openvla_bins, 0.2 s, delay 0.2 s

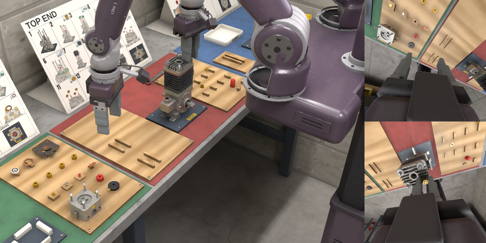R 22 -192 1450, -2 80 59, 68 -43 60, 19. L -179 -4 1239, -2 80 60, 26 -57 78, 68. Base. Camera 1771, 2 -80 -59

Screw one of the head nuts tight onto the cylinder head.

128 128 129 129 56 75 52 128 128 128 128 128 128 184 128 128 128
